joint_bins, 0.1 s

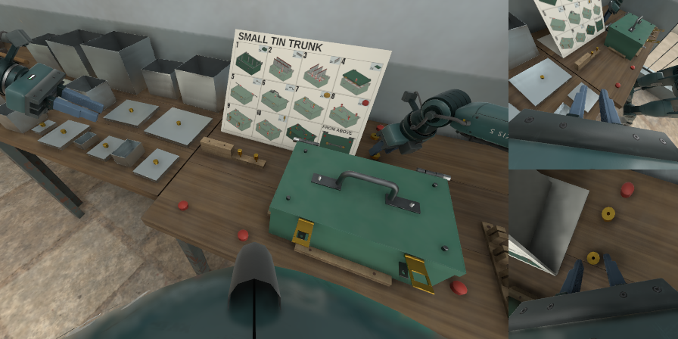R joints 77 58 -91 82 -101 55 15, 583 -361 838, 40 8 -91, 21 -98 0, 38. L joints 84 60 -82 57 141 -88 91, 537 352 998, 8 -82 -57, -100 -9 0, 24. Torso joints 359. Base. Head 0 48. Camera 108 0 1285, 67 0 -74, 0 -100 0

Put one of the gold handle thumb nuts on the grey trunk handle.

125 125 128 123 129 125 123 88 128 128 128 128 128 128 128 55 128 128 128 128 128 128
